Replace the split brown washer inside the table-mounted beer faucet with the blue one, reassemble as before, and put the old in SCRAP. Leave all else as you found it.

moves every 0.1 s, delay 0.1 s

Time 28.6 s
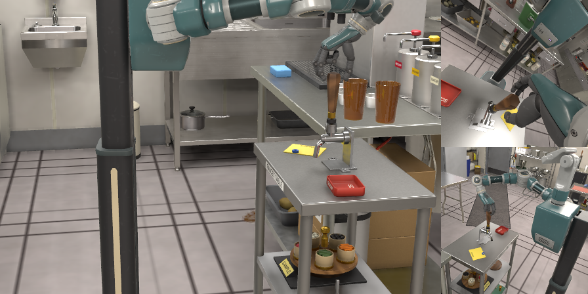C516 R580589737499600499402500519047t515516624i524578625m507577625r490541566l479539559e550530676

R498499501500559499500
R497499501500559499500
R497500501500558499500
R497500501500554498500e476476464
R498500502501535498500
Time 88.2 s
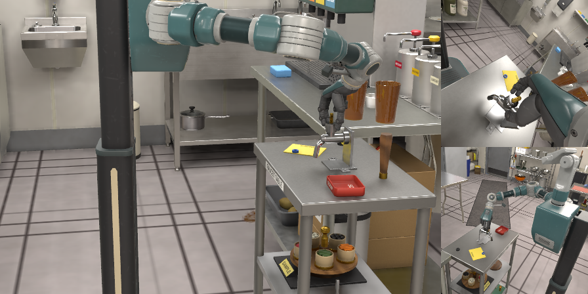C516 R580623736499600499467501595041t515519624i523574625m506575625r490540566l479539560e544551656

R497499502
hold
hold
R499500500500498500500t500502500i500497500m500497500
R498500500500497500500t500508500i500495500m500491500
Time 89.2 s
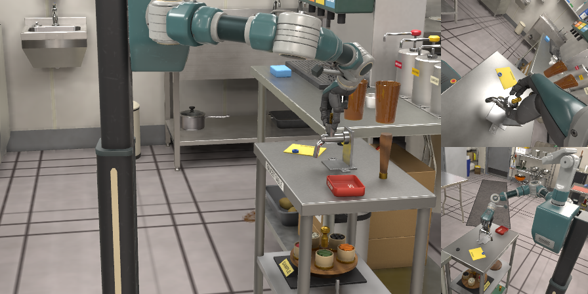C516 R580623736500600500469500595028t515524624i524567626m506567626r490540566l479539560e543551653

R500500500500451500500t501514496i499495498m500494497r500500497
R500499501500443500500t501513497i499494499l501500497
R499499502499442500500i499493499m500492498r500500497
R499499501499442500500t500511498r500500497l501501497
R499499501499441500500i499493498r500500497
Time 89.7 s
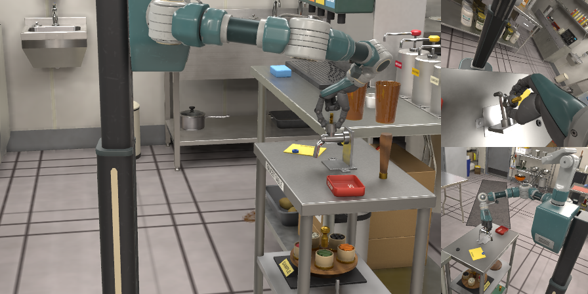C516 R580623736500600500404500529025t516527624i524567625m506566625r490540562l479539556e551555676

R500499500500441500500r500500497l500500498e505493547
R500499500500441499500t499512497r500500497l500500498
R500499500499442499500
R500499500499442499500r500501497l500501498
R500499500499441499500
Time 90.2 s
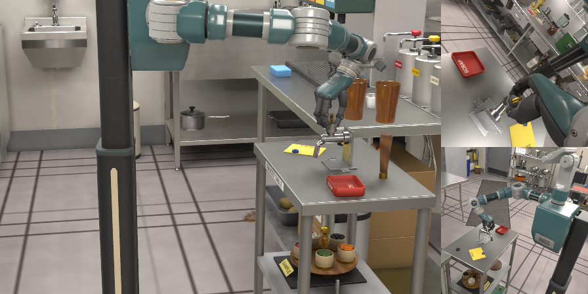C516 R579623736500600501427500432025t515527624i524567625m506567626r491540558l479540553e553550693

R500499500500441500500
R500500500500442500500t501511497r499501499l500501499
R500500500500442500500e499476492
R500499500500442499500
R500500500500442500500t503513497i500495499r500502499
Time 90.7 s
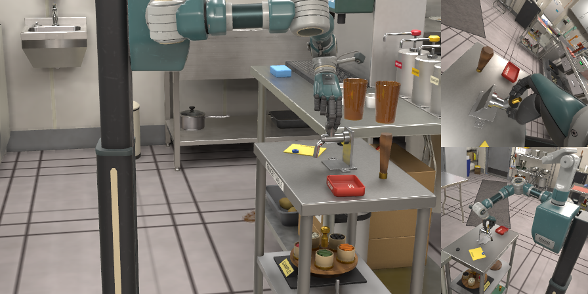C516 R580623736500600500513500401025t514526624i523566625m506566625r490541556l478542551e553542692

R500500500500442500500
R499500500500442500500
R499500500500442500500
R500500500500442500500
R499500501501442501500
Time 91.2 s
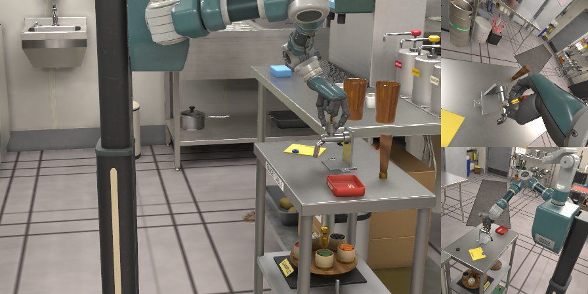C516 R580622736500600499596500471025t516526624i524565625m506565625r490543556l478542551e549530674

R499500501501442501500i499497499m499495498e485502446
R499500501501443501500e483510445
R499500501501446500500
R499500501501464500500
R499500501501485500500t499513497i499495499
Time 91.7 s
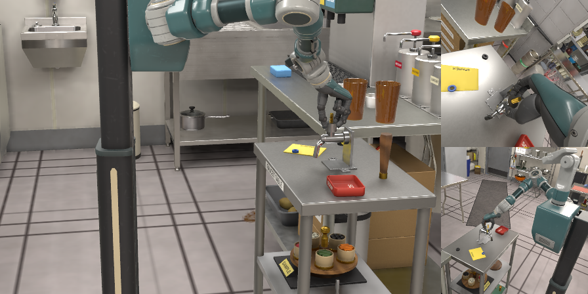C516 R580622736501600499583500556024t517527624i524567625m505565625r490543556l478542551e542530656

Rt498510497m501496498
Rt498509497i499496499
Rt499508498i500497499m500497498
R499500501500502500500t500503500i500499500m500498500
R499500501500503500500t501500500i500501500m499500500e500509495
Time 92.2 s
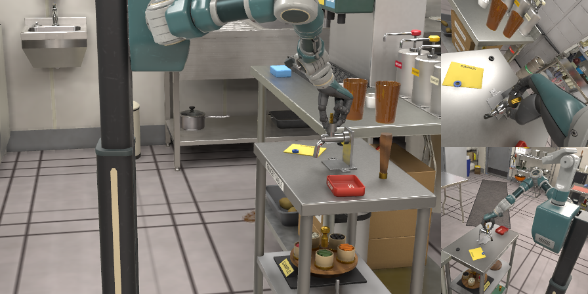C516 R580622736500600500580500561025t516526624i524567625m506566625r490543556l478542551e541529654

R499500501500506500500t501499500m500501500e500513493
R499500501500509500500t501499500i500502500m500502500
R499500501500513500500t501498500i500503500m500502500
R499500502500518500500t500495500i500506500m500506500r500499501l500500501
R498500502500533500500t499494500m500506500r500498504
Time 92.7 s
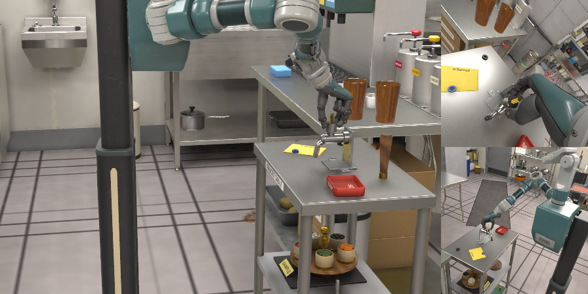C516 R580622736500600500590500543032t517523624i524571625m506569625r490543556l478542551e542534654

R498500501499548499500t499496500i500503500l501498505
R499499501499556499500r500499506l500499503
R500499502499558499500t499500500l501497504
R500499502499559500500l501498503e514510549
R499500501499559500500r500500502
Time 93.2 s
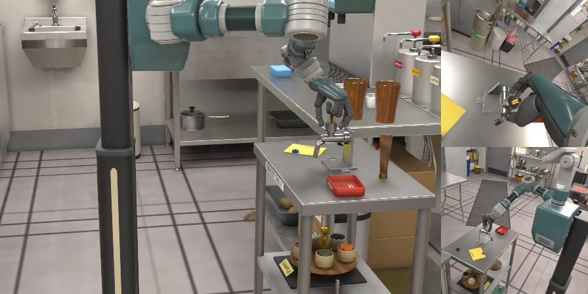C516 R580622736500600501592500461040t515519624i524574625m506574625r490541563l479539556e549541667

R499499501499558499500r500500502l500500502
R498501500499558500500r500500502e505517536
R499499500499558500500r500500502
R499499501499558500500l500501501
R499499501500558500500r500499501e501492527
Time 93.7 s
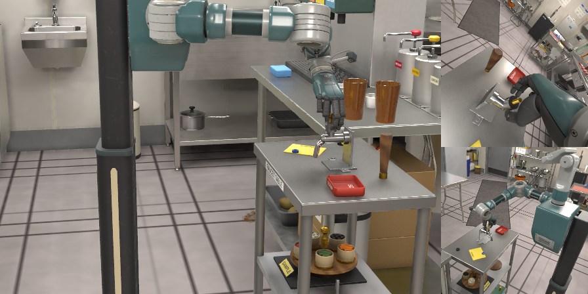C516 R580622736500600500513500401040t515519624i524574625m506574625r490541565l479538559e553548687

R499500501500558499500
R501497502499558498500
R499501500500558500500
R500500499500558500500
R499500499500557499500
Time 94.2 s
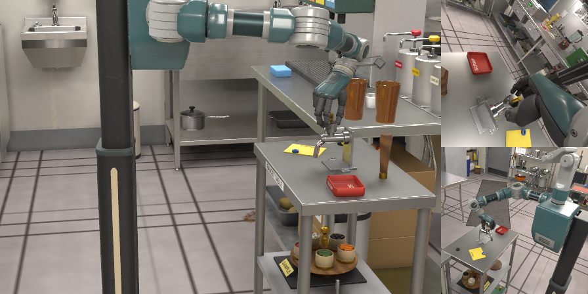C516 R580623736500600500415500448040t515519624i524574625m506574625r490540566l479539559e553553691

R499499500500557499500
R499499500500558499500
R498500500500558500500
R498500500500558499500
R498499501500558499500
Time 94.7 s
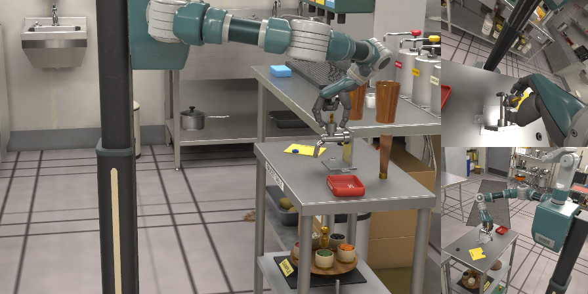C516 R580623736500600499407500538040t515519624i524574625m506574625r490540566l479539559e551556677

R498499501500558499500
R497500501501558499500
R497500501501555499500
R497499502501537499500
R498499502
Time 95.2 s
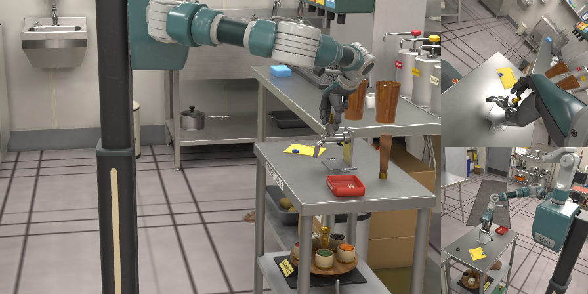C516 R580622736499600500482500598040t515519624i524574625m506574625r490540566l479539559e541554651

hold
R499500501500500500500
hold
hold
R498500501500498499500t500502500i500499500m501498500
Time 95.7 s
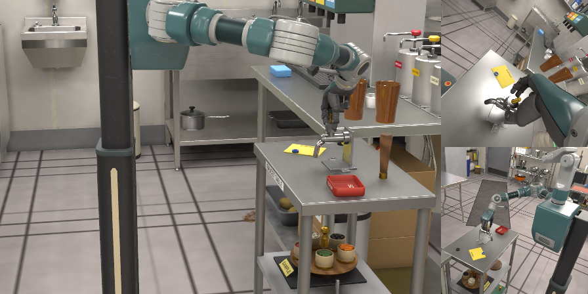C516 R580622736500600500488500599040t515519624i524574625m506574625r490540566l479539559e540553649

R499500501500497499500t500508500i500493500m501493500
R499500501500495500500t500502500i500500501m501500500
R499500501500492500500t500506499i500498500m500498499r500500499l500500499
R499500501500488500500t500502500i500497500m500497500r500501500l500500501
R499499501500481500500t500504500i500494500
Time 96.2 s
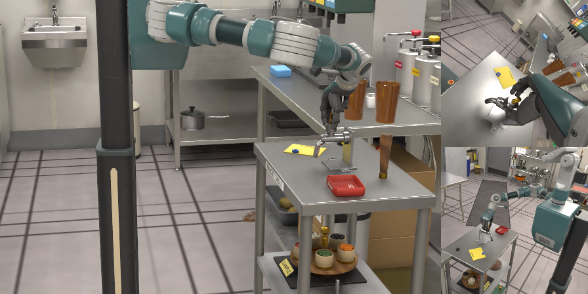C516 R580623736500600500479500598032t515524624i524571625m507571625r490540566l478539559e541554650

R499499501499466500500t500498500l500500501
R500500502499451500500t500501500i500499500m499500500
R500500502500443500500t500507499i499497499m499497499r500500499l501500498
R499499501500441500500t501513497i499495498m500495498r500500497l501500497
R499498500500441500500t501513497i499493498m500494498
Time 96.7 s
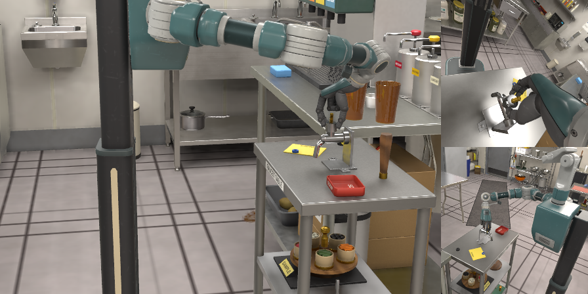C516 R580623736500600500412500548026t515527624i524568626m506567625r490541565l479539558e549557671

R499498500499442500500t501513497i499491498m500494498r500500497l501500497
R499499500499442500500r500500497
R499499500499442500500l500500498
R500498500500441500500r500500497l500500498e502482530
R500499500500441500500e501473523
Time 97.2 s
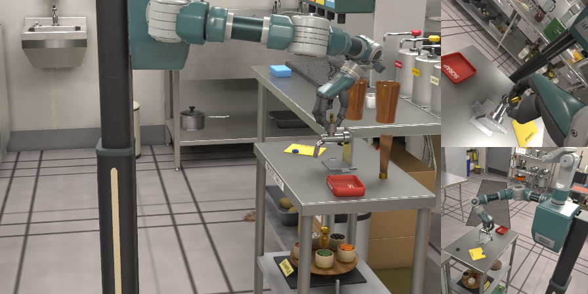C516 R579623737500600500410500457025t515528624i524568626m506567625r490541561l479539555e553555688

R500499499500442500500m500493498r500500497l500501498
R500499499500442500500
R500499499500442500500
R501499500500442499500m500494498r499501498l500501498
R501499500500442499500
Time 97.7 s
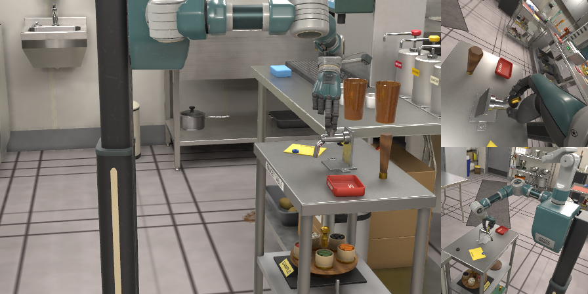C516 R579622736500600500502500400025t514527624i523567625m506566625r490541558l479540553e553542693

R500499500501442500500e498482475
R500500500501442500500t504514496i500493498r500501499l500501499
R500500500501441500500
R500499500501441500500
R499500501501442501500
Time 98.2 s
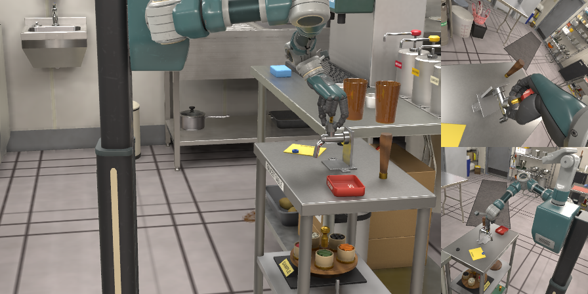C516 R580622736500600499588499452025t515525624i524565625m506564624r490542556l478542551e551533677

R499500501501442501500
R498500502501441501500e484500446
R498500502501441501500i499495499m500498499r500501500e482504447
R498500501502445500500
R498499501502464500500
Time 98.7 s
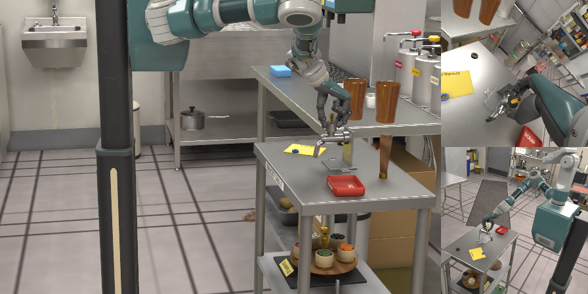C516 R580622736500600499587500550025t517526624i524567625m506565624r490543556l478542551e542530656

hold
hold
hold
R498499502501501500500t499511497i499494498
R498500502501503500500t500504500i500498500m500499500e500507496
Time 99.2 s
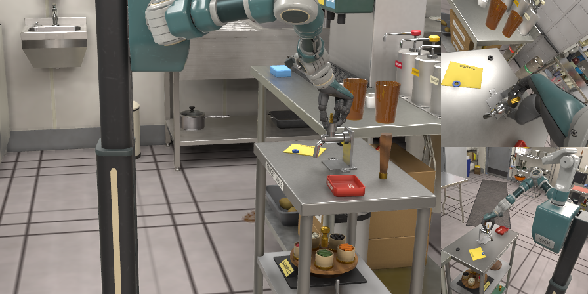C516 R580622736501600500580500560025t517526624i524567626m506565624r490543556l478542551e541529654

R498500502500506501500t500499500i500501500m500501500e501512496
R498500502500509501500t501499500i500502500
R498500502500513500500t501498500i500502500m500502500
R498500502500520499500t501498500i500503500m500503500
R498500501499534500500t501495500i500506500m500506500r500499501l500499501
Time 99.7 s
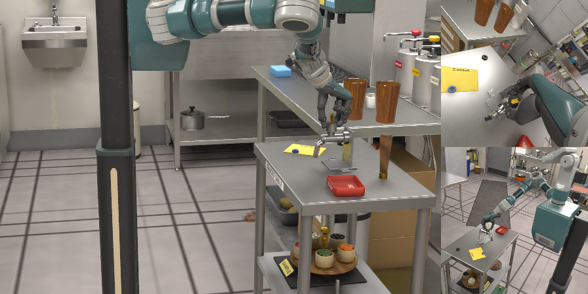C516 R580622736500600500589500546030t516523624i524569626m506567625r490543556l478542551e542533653

R499500501499549500500t499496500m500506500r500498504
R499499502500557499500r500499504l501498505
R499499502500558499500r500499507l501499503e516513545
R499500501499558500500l501499506e513509548
R500499500499558500500t499500500r500499505l500499504
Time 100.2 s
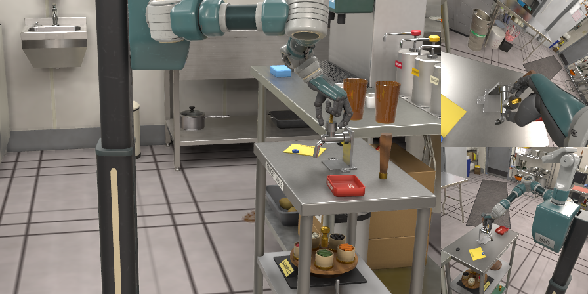C516 R580622736500600501587500450040t516519624i524575625m506574625r490541563l479540555e551541673

R499500501499559500500r500500502l500499504
R499499501499559500500r500500502l500500502e505517536
R498500501499558500500e503507534
R499499501499558500500
R500499501499558500500
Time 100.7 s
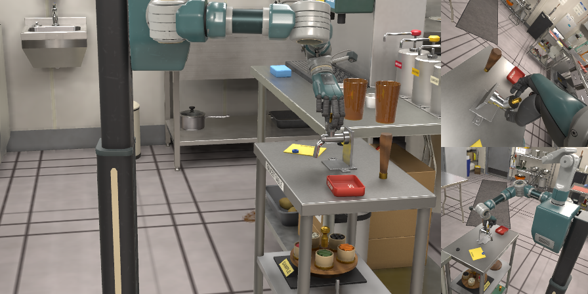C516 R580622736500600500511500401040t515519624i524575625m506574625r490540566l479539559e553547688

R499500500500558500500e500501516
R499500500500557499500
R500498501500557499500
R499500500500558500500
R500499499500558499500
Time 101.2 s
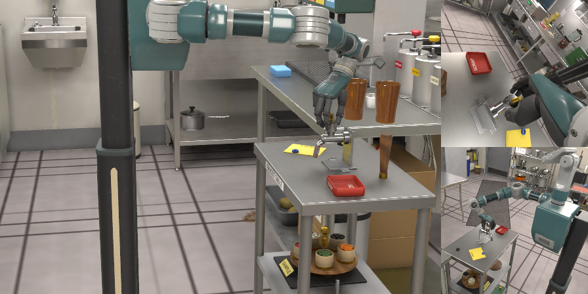C516 R580622737500600500420500440040t515519624i524575625m506574625r490540566l479539559e553551693

R498500500500558499500
R498500500500558500500
R498500500500558500500
R498499500500557499500
R498500501500558499500
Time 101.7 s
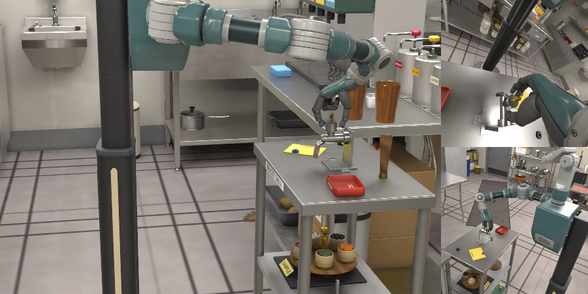C516 R580622736500600499408500540040t515519624i524575625m506574625r490540566l479539559e551555676

R498500501500558499500
R498500501500558499500
R497499501501554499500
R497499502501535499500
hold
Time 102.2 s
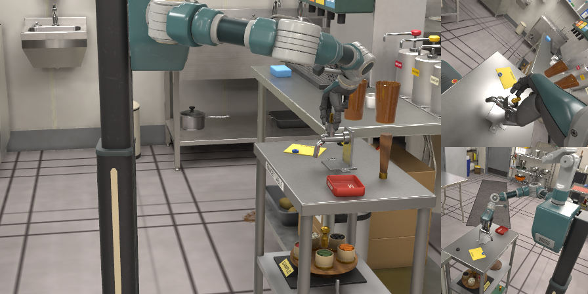C516 R580622736499600500483500599040t515519624i524575625m506574625r490540566l479539559e542553651

hold
hold
R498499500500498499500t500503500i499497500m500498501
R498499500500497499500t500505500i499494500m500493501
R498500500500495500500t500505500
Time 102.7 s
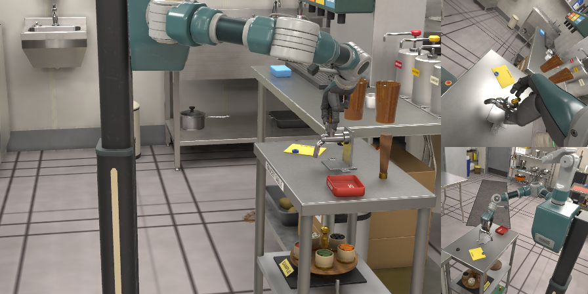C516 R580622736500600500486500599038t515521624i524573625m506573625r490540566l479539559e540552649

R499500501500493500500t500505500i500495500m500494500
R499500501500488500500t500504500i500495500m500496500
R499499501500481500500t500504500m500499499
R499500501500465500500t500504499i500498499m500497498r500500499
R499500501500451500500t500509497i500496498m500494497r500500497l500500498
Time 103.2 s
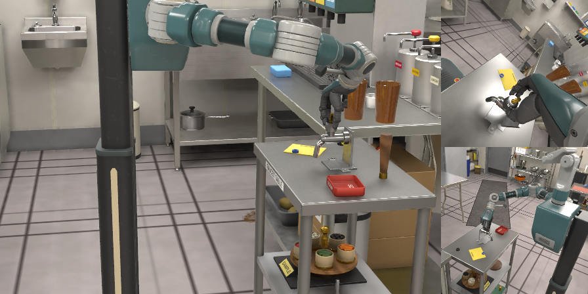C516 R580622736500600500456500590027t515526625i524567626m506567625r490540566l479539559e544555655

R500500501500443500500l501500497
R500499501500441500500t500510498i499495499r500500497
R499498501499441500500t500510498i499494499m500493498r500500497l501501497
R499498501499442500500t500512498m500492498r500500497
R500499501499442499500t500512497r500500497l500500498
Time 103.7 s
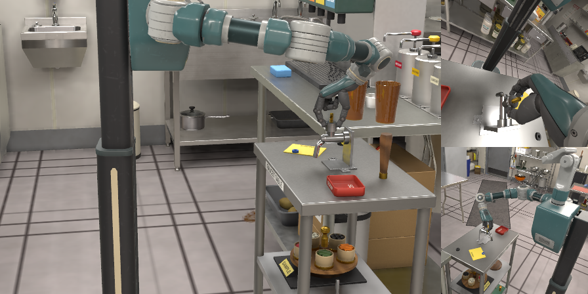C516 R580622736500600500400500508025t516527624i524567625m506566625r490540561l479540555e552556681

R500499501500441499500r500500497l500500498
R500499501500441499500i499493498l500500498e502485530
R500499500499441499500r500501497l500501498e502475526
R500499500499442499500
R500499500499442499500
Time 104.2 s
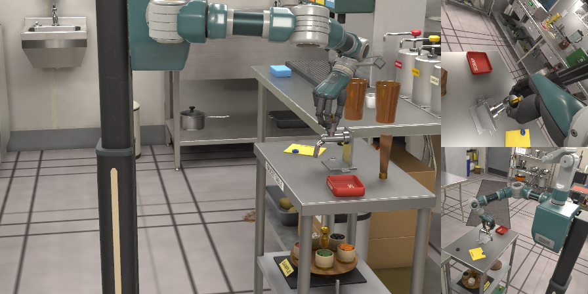C516 R579622736500600500435500424024t516527624i524567625m506566626r491541558l479541553e553550693

R500499500500441500500r499501499l500501499
R500499500500441500500
R500499500500442500500
R499499500500442500500i499495499r500501499l500500499
R499500500500442500500
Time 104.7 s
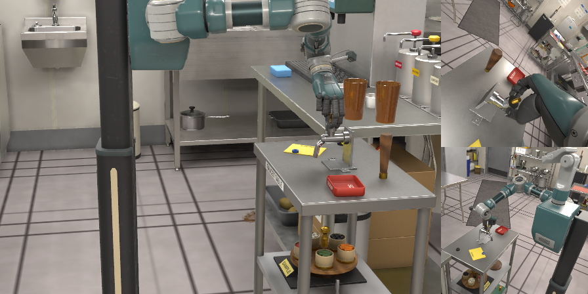C516 R580622736500600500543500410025t515526624i524566625m506566625r490542556l478542551e553537688

R499500500500442500500
R499500500500442500500
R499500500500442500500
R499499501501442500500
R498499501501442501500e484504446
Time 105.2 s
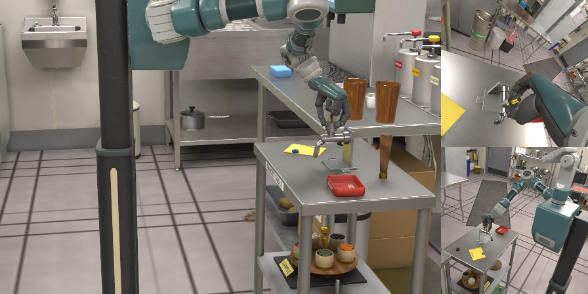C516 R580622736500600500600500492025t516526624i524566625m506565625r490543556l478542551e548529669

R498498501500442501500e482506447
R499498500501446501500
R499498501501465500500
R499498501
R499499501501498500500
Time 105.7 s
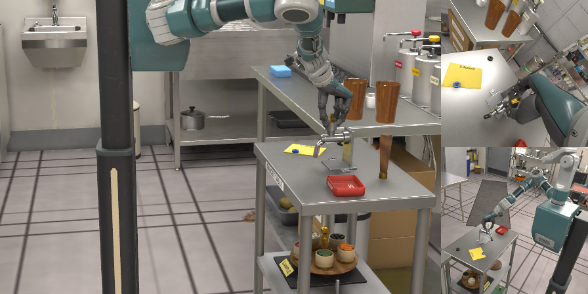C516 R579621736501600499580500561025t516527624i524566625m506566626r490543556l478542551e541528654

Rt500510498i499495499m500494498r500501500
hold
R500498501
R499492501t500508498i499497499m500495498e498498497
R499484501e496498493
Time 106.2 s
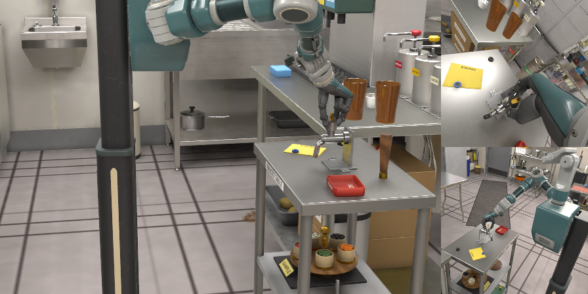C516 R580620736500600500580499561025t515526624i524566625m506566626r490543556l478542551e541528654

R499480501e495500491
R499479501t500510497e495500492
R498479501t500511497i500496499e494495492
R499479503t500512497i499495499m500494498
R503482509t500513497
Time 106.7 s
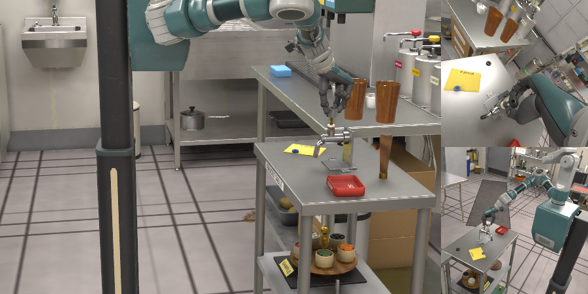C516 R579610736500600500580499560025t515527624i524566625m506566625r490543556l478542551e538527650

R507487516499502500500m500493497
R514495529499506500500i499494498
R520500541500510500500t501512497
R523504548500516500500
R523505549500522499500
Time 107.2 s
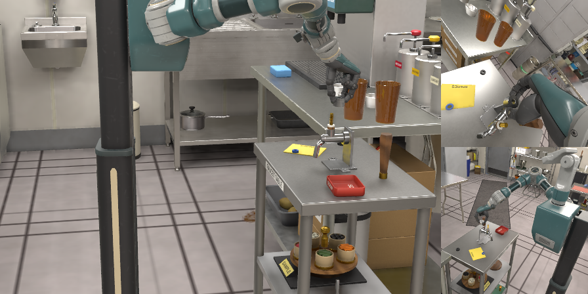C516 R587607749500600500585500552025t515527624i523566625m506566625r490543556l478542551e543524661

R522510547500528499500e516512565
R521517544500531499500
R517530536500533499500
R512542526499532499500
R506550513499528498500e501548543
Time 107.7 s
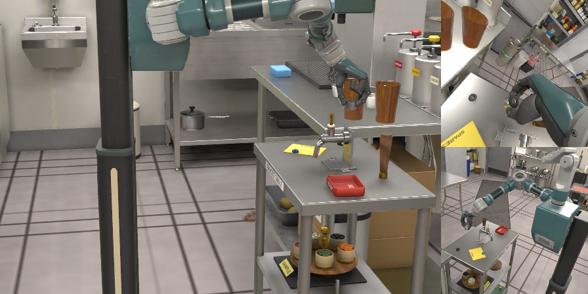C516 R600619771499600500600501497025t515527624i523566625m506566625r490543556l478542551e553536699

R502552506500523498500
R500551501500517499500e496565514
R499545500500511499500e493565505
R499536498500506500500e492552500
R499523499t500510497i500496499m500495498e493532501
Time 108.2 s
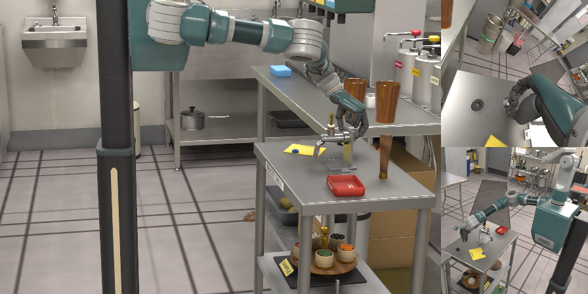C516 R601642773500600499595500470025t515527624i523566625m506566625r490543556l478542551e552561707

R499517500t500512497i500495499m500494498e494523501
R499513500500500499500t500513497e495516501
R499508501t501513497i499495499
Rm500493498
R499501500
